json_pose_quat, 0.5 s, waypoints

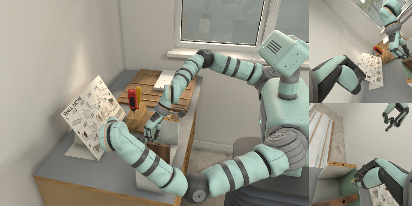R 525 116 231, 0 0 -100, 70 71 0, 2, tips 13 31 105, 20 46 106, 6 46 105. L 618 270 356, 21 -36 -91, -45 79 -42, 0, tips 18 -37 67, 14 -40 105, 5 -37 63. Base. Camera 303 909 912, 22 -82 -52, -97 -25 -2
{"right": {"position": [0.525, 0.116, 0.231], "rotation": [0.002, -0.378, -0.926, 0.002], "gripper": 0.002, "thumb": [0.013, 0.031, 0.105], "index": [0.020, 0.046, 0.106], "middle": [0.006, 0.046, 0.105]}, "left": {"position": [0.618, 0.270, 0.356], "rotation": [0.058, -0.249, 0.944, -0.208], "gripper": 0.000, "thumb": [0.018, -0.037, 0.067], "index": [0.014, -0.040, 0.105], "middle": [0.005, -0.037, 0.063]}, "base": [0.000, 0.000, 0.000]}

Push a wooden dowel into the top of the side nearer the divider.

{"right": {"position": [0.516, 0.163, 0.211], "rotation": [0.000, -0.347, -0.938, -0.002], "gripper": 0.000, "thumb": [0.013, 0.033, 0.104], "index": [0.019, 0.045, 0.105], "middle": [0.006, 0.045, 0.105]}, "left": {"rotation": [0.059, -0.249, 0.944, -0.210], "middle": [0.005, -0.036, 0.064]}, "base": [0.000, 0.001, 0.000]}
